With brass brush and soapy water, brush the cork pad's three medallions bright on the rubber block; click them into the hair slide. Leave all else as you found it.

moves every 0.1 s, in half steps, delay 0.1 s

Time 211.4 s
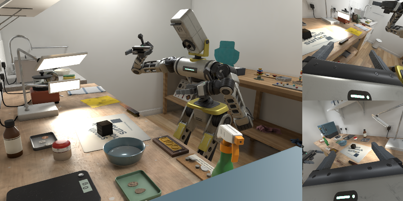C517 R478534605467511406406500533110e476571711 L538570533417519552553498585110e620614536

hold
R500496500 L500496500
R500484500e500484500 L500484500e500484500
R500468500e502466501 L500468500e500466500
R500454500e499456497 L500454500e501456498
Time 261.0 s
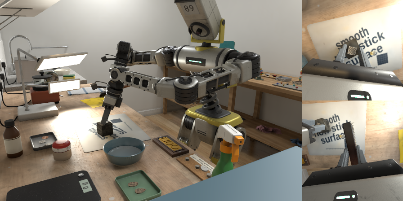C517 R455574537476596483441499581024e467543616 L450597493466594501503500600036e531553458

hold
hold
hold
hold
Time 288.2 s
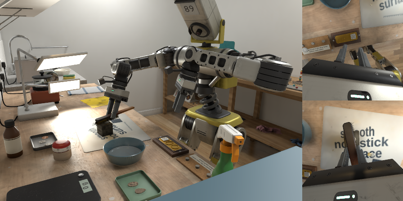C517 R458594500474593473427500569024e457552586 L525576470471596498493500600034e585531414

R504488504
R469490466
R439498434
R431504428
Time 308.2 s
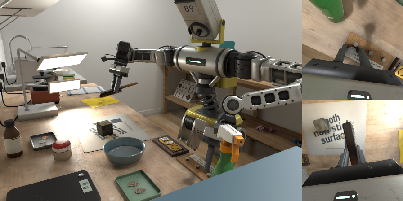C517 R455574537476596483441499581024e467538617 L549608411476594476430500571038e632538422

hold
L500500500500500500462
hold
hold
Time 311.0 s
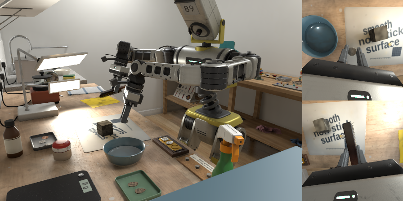C517 R455574537476596483441499581024e467538617 L468588475467594495486501599025e543535437

L418508570501520501500
L427522562500518503500
L438536551499516501500
L465538527
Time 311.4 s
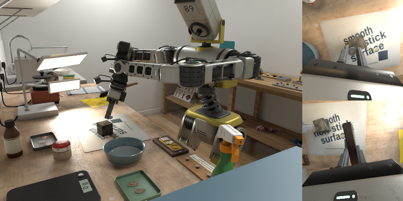C517 R455574537476596483441499581024e467538617 L451591490466594500500500600025e531539455

L488530508
L500518497501500501500
L500510497
hold
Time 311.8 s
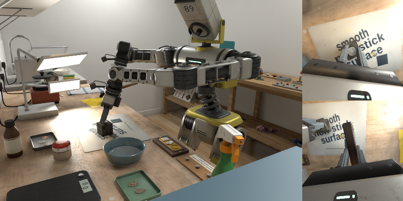C517 R455574537476596483441499581024e467538617 L448596492466594501503500600025e530541456

hold
hold
L500500500500500500513
hold
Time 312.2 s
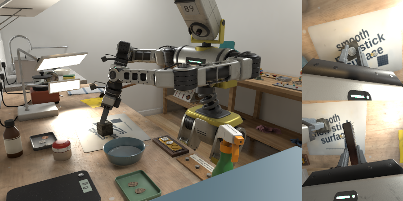C517 R455574537476596483441499581024e467538617 L448597492466594501503500600025e530541456

hold
hold
L504490499
L513470496
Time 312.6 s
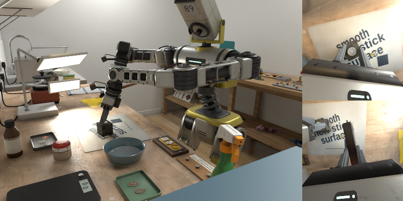C517 R455574537476596483441499581024e467538617 L448597492466594501503500600038e530541456

L536460489
L570466479499498499500
R505500485501498499500 L595476470500496497500
R512504459503494497500 L603478468500496497500
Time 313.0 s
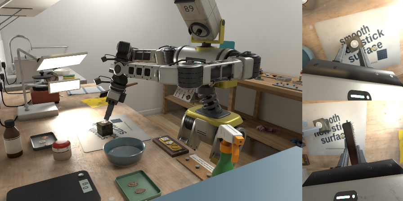C517 R455574537476596483441500581024e466539615 L459589489466594500502501600038e537537443

R519508431506488497500 L605480469500496497500
R524510413507484496500 L605480469502496496500
R525510403506484495500 L605478469502496496500e569480439
R526510401506484495500 L605478469500496497500e572478448
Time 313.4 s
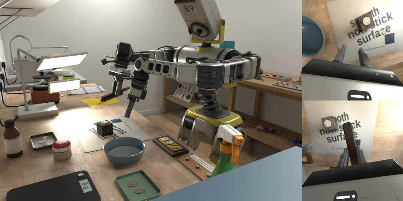C517 R460576521481597485434498575024e458542595 L482585482467595500499500600038e552533429

R527510402506482495500e481508390 L605480469499496496500
R527510402506482495500 L606480468500496494500
R527506399506482495500 L603474468500496497500
R528512401507482496500 L603480468500496497500
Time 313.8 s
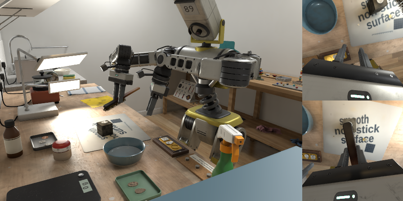C517 R465578500487598488424498565024e455543571 L504580476469595499496500600038e569529419

R526510401506482495500 L595480470500496497500
R524510402506482495500 L582484477500496497500
R524508402506482495500 L557490486
R526508401506482495500 L526496493500500497500
